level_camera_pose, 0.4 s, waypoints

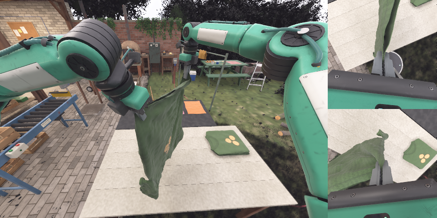R 128 220 620, -2 100 4, 71 -2 71, 3. L -72 223 266, 20 92 33, 87 -1 -50, 3. Base. Head -2 36. Camera 940, 0 59 81, 100 0 0
R532555405498600504571498571003 L482556317520592533587499450003 B500500500 E500500

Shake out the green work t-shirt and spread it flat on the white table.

R532545405498600504571498571000 L482546316520592533587499450000
